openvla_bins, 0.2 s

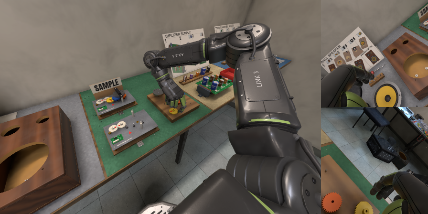R 63 -5 548, 0 74 67, 76 43 -48, 54, tips 15 13 124, 24 81 126, 6 82 125, -10 40 66, -21 39 60. L -414 111 -6, 0 74 67, 55 56 -62, 96, tips 15 12 123, 21 -106 124, 4 -106 125, -13 -107 122, -28 -104 102. Base. Head -33 42. Camera 432, 0 -74 -67

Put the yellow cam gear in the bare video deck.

129 130 129 128 128 128 143 128 128 128 128 128 128 128 128 128 128 128 128 128 128 128 128 128 128 128 128 128 255 128 128 128 128 128 128 128 128 128 128 128 128 128 128 128 128 128 128 128 128
